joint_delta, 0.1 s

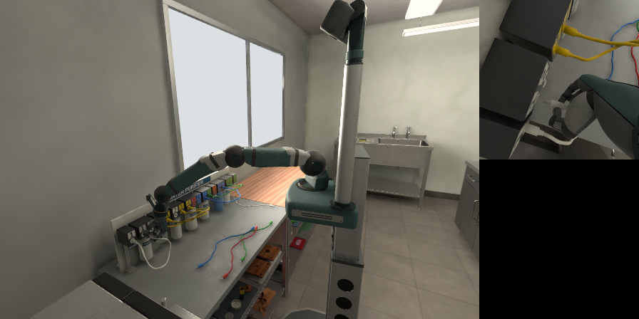R joints -25 76 46 45 144, 740 319 170, 46 60 -66, -25 -63 -74, 1, tips 18 36 106, 18 59 107, 7 45 61. Torso joints 794. Base. Camera -4 1002 768, 37 -90 -25, -93 -37 -4

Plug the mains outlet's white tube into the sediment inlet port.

R500487531454520499t500509496i502490495m500500499 B500500500
